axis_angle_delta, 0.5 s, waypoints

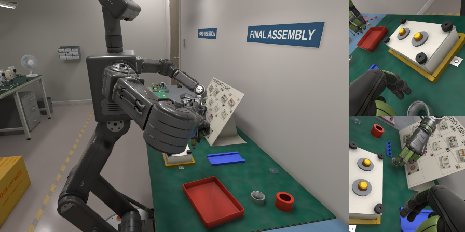R 317 -150 136, 4 3 -100, 49 87 4, 34, tips 15 22 125, 23 71 126, 7 71 125, -10 40 66, -21 39 59. L 398 136 51, 0 0 -100, 36 93 0, 61, tips 15 -9 125, 23 -85 126, 6 -84 125, -10 -40 66, -22 -39 60. Base. Camera 93 -901 564, 17 92 -37, 98 -18 -1

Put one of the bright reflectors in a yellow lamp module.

right position: -1.9 -14.4 1.7; rotation: -0.15 0.15 0.98 13.1; gripper: 3.4; thumb: 0.0 0.0 0.0; index: 0.0 0.0 -0.1; middle: 0.0 0.0 0.0; ring: 0.0 0.1 0.0; little: 0.0 0.0 0.0
left position: 0.0 -0.1 0.0; gripper: 6.1; thumb: 0.0 0.0 0.0; index: 0.0 0.0 -0.1; ring: 0.0 0.0 0.0; little: 0.0 0.0 0.0
base: 0.0 0.0 0.0
